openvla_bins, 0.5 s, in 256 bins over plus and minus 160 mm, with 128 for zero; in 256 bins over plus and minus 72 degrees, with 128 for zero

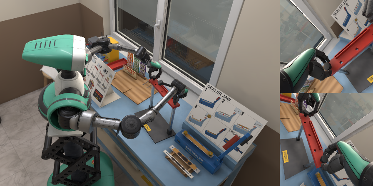R 215 43 1462, -4 75 66, 38 -60 71, 26, tips 14 24 124, 24 66 126, 6 63 125, -10 40 66, -22 39 59. L 96 -106 1624, -6 75 66, -94 18 -29, 26, tips 15 -25 125, 24 -65 126, 6 -66 126, -10 -40 66, -21 -39 60. Base. Camera 1317, 4 -75 -66

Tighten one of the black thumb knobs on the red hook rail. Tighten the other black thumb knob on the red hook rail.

128 127 128 124 204 196 16 129 143 124 127 118 126 128 124 126 128 128 126 128 128 127 128 128 127 123 205 196 20 129 116 125 127 133 126 127 134 126 128 128 123 128 128 125 128 128 128
